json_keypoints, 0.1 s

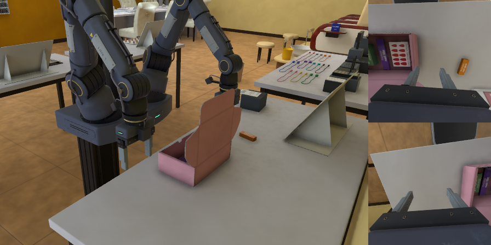R 413 -316 921, 0 0 -100, 4 100 0, 87. L 473 124 909, 0 0 -100, 12 99 0, 52. Base. Camera 969 -885 1409, -51 75 -42, 82 58 3
{"right": {"points": [412.5, -316.2, 1041.5, 410.8, -369.8, 921.5, 414.7, -262.7, 921.5]}, "left": {"points": [473.7, 123.9, 1029.3, 477.5, 159.7, 909.4, 469.1, 88.4, 909.3]}, "base": [0.0, 0.0, 0.000]}

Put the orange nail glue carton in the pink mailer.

{"right": {"points": [412.6, -316.0, 1041.7, 411.0, -369.6, 921.8, 414.9, -262.6, 921.7]}, "left": {"points": [481.6, 192.0, 1031.7, 486.2, 227.8, 911.7, 476.0, 156.8, 911.6]}, "base": [0.0, 0.1, 0.000]}
